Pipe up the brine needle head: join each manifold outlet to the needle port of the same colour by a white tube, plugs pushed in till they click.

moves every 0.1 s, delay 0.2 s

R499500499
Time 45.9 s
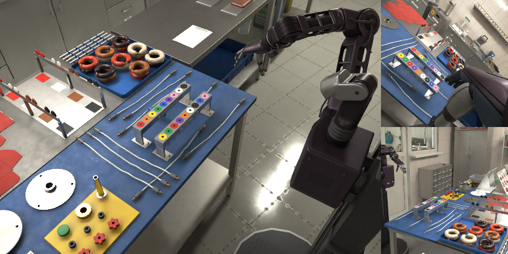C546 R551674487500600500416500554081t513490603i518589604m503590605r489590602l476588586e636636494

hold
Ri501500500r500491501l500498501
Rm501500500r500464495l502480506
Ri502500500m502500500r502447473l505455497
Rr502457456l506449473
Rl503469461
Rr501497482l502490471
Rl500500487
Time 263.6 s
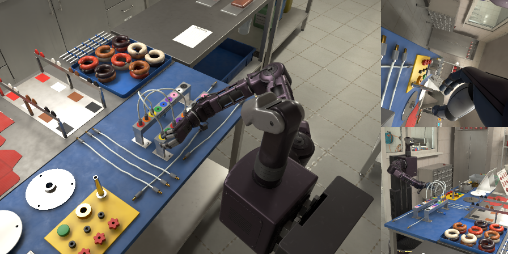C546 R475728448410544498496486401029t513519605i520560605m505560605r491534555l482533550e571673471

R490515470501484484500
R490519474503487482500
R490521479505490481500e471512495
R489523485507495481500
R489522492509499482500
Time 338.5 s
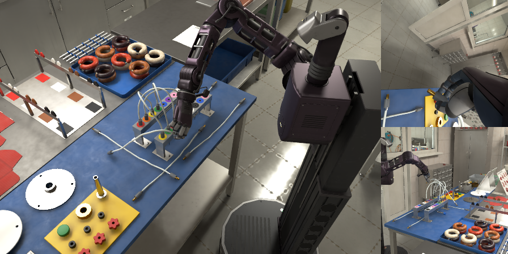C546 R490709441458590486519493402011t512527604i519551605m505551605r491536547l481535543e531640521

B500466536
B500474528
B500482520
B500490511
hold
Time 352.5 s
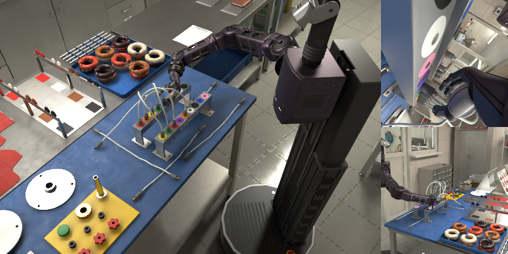C546 R471732516426524437565500424028t513519604i520560605m505559605r492534556l482533549e548697574

R514487511500502500500
R515480517499507499500
R515474520498512498500
R512466523497519496500
R510460525496525495500
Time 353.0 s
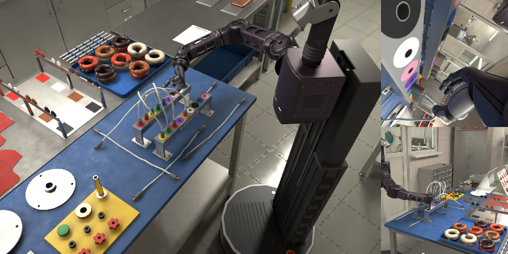C546 R476726521423524441560499420028t513519604i520560605m505559605r492533556l482532550e554693578

R508455527494529495500
R506453528493532496500
R505451529493533497500
R504453528493532497500
R504456526493530498500
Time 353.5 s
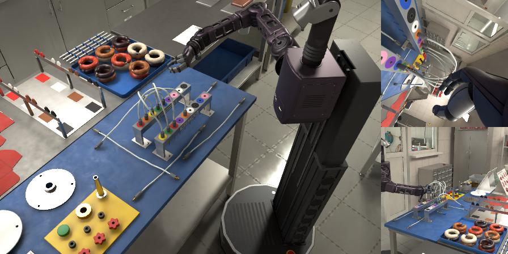C546 R480706536406527478520488403028t513519604i520560605m505559605r492533556l482532550e574678587

R503462523494527499500
R502466520494524499500
R502467519494523500500e515513501
R501470517494520500500e509508501
R501477513496515501500e505503501
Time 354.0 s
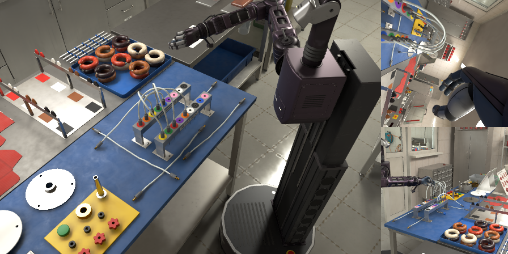C546 R482687549406530518475478406028t513519604i520560605m505559605r492533556l482532550e588671589

R500485507498509501500
R500493503
hold
R500499499500500500500
hold
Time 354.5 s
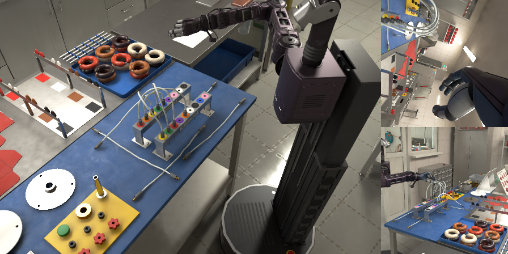C546 R482680554411531534458473413028t513519604i520560605m505559605r492533556l482532550e590674589

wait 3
R499500498
R498500498
hold
R499500498
hold
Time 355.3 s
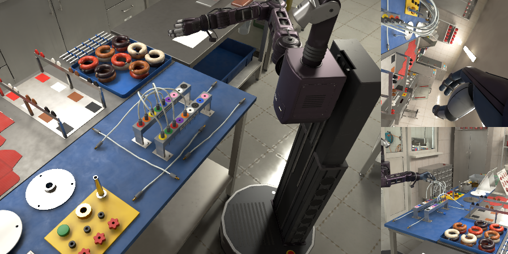C546 R482679554411531534458473413028t513519604i520560605m505559605r492533556l482532550e590674589

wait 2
B501502499
B503507497
B506513495
B509518492
B512524490
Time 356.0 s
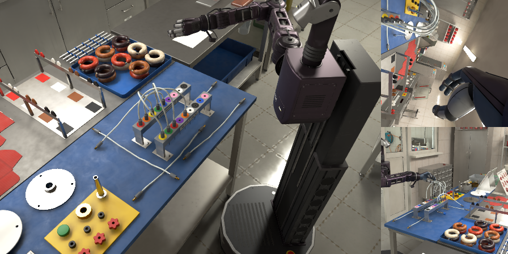C546 R482680554411531534458473414028t513519604i520560605m505559605r492533556l482532550e590674588

B514530487
B517535485
B520540483
B522544481
B524549479
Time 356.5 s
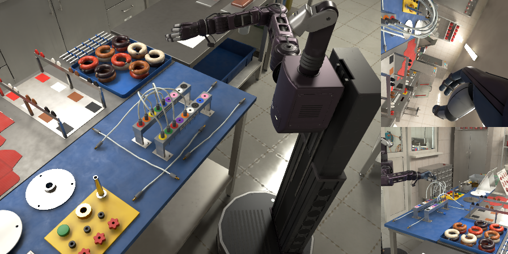C546 R480679545412531537454473415028t513519604i520560605m505559605r492533556l482532550e589674575

B525552477
B528556476
B530559474
B531562473
B532564472
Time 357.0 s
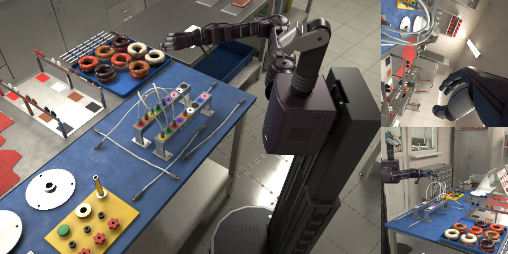C546 R475679529416531544448473419028t513519604i520560605m505559605r492533556l482532550e585674550

B534567471
B535568471
B535569470
B535570470
B535570469
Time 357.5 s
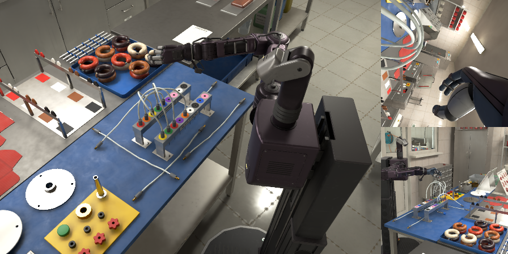C546 R466679508420531552440473425028t513519604i520560605m505559605r492533556l482532550e578674518

B535570470
B535568470
B534567471
B533565472
B531562473
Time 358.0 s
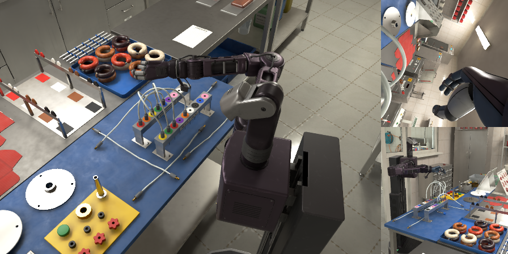C546 R454679486426531560432473431028t513519604i520560605m505559605r492533556l482532550e567674485

B530560474
B528557475
B526554477
B524549479
B522544481
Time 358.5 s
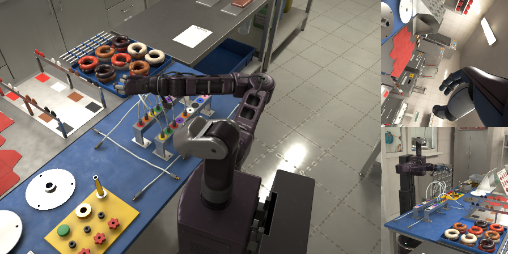C546 R442679469433531567426473438028t513519604i520560605m505559605r492533556l482532550e554674456

B520539483
B517535485
B515530487
B512525489
B509519492
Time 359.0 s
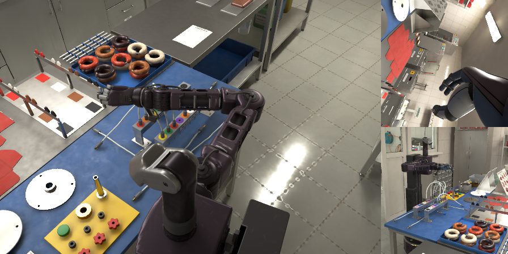C546 R432680457437531572422473443028t513519604i520560605m505559605r492533556l482532550e544674437

B506514494
B503507497
hold
hold
hold
